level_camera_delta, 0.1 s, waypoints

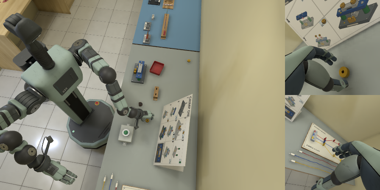R -345 855 61, 0 100 0, 83 0 -55, 81, tips 13 -10 103, 18 89 104, 3 90 105, -11 90 102. L 20 1199 417, 0 100 0, -96 0 -29, 48, tips 13 -9 105, 20 -69 106, 5 -70 105, -8 -34 55. Base. Camera 1241, -1 89 45, 100 1 0

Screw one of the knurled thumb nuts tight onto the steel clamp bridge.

R500500500500500500500 L500506502500501500494t500496500i500503500m500505500r500500500 B500500500
